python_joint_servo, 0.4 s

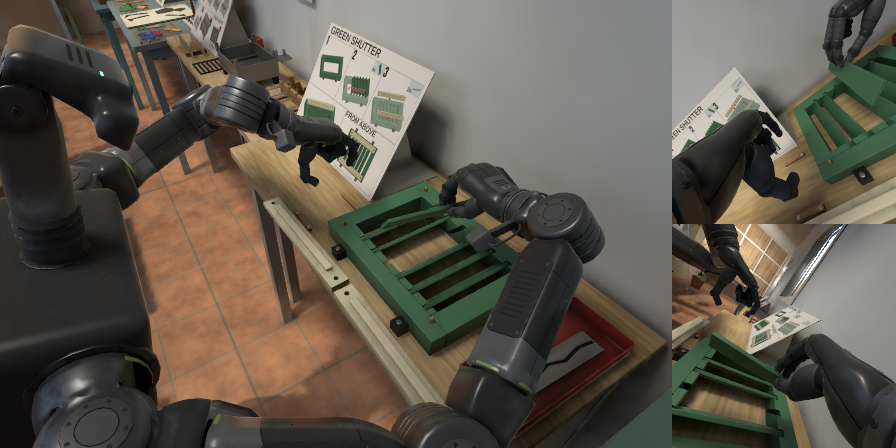R joints 90 28 -48 64 120 -70 -52, 644 -65 135, 3 57 -82, 15 81 57, 2, tips 14 37 125, 24 55 125, 7 54 125, -10 43 56, -22 42 51. L joints 104 38 -62 125 56 -105 72, 515 122 143, 20 0 -98, -98 0 -20, 41, tips 15 -8 117, 15 -85 118, 6 -44 74, -10 -40 66, -22 -39 59. Torso joints 124. Base. Camera 222 -463 592, 34 67 -66, 87 -49 -5
right.servo_j([1.578, 0.497, -0.846, 1.125, 2.098, -1.227, -0.908])
right.gripper.move(0.002)
right.move_thumb(0.014, 0.037, 0.125)
right.move_index(0.024, 0.055, 0.125)
right.move_middle(0.007, 0.054, 0.125)
right.move_ring(-0.010, 0.043, 0.056)
right.move_little(-0.022, 0.042, 0.051)
left.servo_j([1.823, 0.669, -1.078, 2.182, 0.973, -1.832, 1.262])
left.gripper.move(0.041)
left.move_thumb(0.015, -0.008, 0.117)
left.move_index(0.015, -0.085, 0.118)
left.move_middle(0.006, -0.044, 0.074)
left.move_ring(-0.010, -0.040, 0.066)
left.move_little(-0.022, -0.039, 0.059)
torso.move(0.124)
base.move(0.000, 0.000, 0.000)

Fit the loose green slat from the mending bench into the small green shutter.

right.servo_j([1.487, 0.439, -0.801, 0.979, 2.179, -1.354, -1.181])
right.gripper.move(0.000)
right.move_thumb(0.015, 0.052, 0.120)
right.move_index(0.023, 0.048, 0.123)
right.move_middle(0.006, 0.044, 0.120)
right.move_ring(-0.010, 0.043, 0.055)
left.servo_j([1.925, 0.660, -1.182, 2.037, 1.191, -1.783, 1.251])
left.move_index(0.015, -0.085, 0.117)
left.move_little(-0.021, -0.039, 0.059)
torso.move(0.125)
